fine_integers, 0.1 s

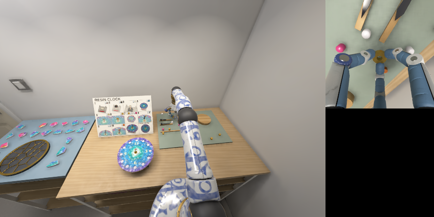R 702 -27 45, 0 -1 -100, 100 -1 0, 21, tips 0 -18 146, 16 10 146, -16 10 146. Base. Camera 25 142 705, 77 -8 -64, -10 -99 0
70172,-2668,4528,22329,22014,-18,2069,0,-1803,14601,1576,952,14594,-1575,986,14576,0,0,0

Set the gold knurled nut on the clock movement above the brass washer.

67804,-410,6697,18721,25154,-5,601,0,-206,13805,-235,-232,13558,207,-194,13559,-10,3,0
